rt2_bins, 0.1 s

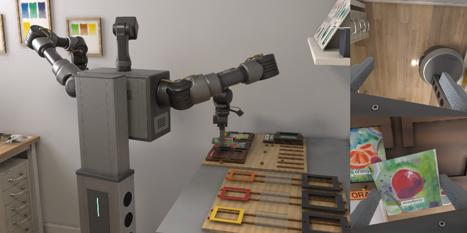R 389 -318 80, 0 0 -100, -94 -33 0, 99. L 377 514 231, 0 0 -100, 0 -100 0, 110. Base. Camera -1397 -983 650, 86 44 -23, 45 -89 -1

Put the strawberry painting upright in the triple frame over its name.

0 128 128 128 128 128 128 34 128 128 128 128 128 128 0 128 128 126
